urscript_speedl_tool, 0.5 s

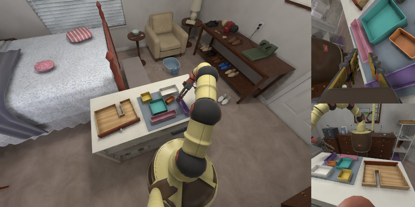R 210 849 606, -53 67 -52, 0 61 79, 26. Camera 1029, 0 84 55, 100 0 0

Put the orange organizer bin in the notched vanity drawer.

speedl(in_tool([0.041, 0.066, 0.005, -0.40, -0.65, -0.68]), a=5)
rq_move(204)
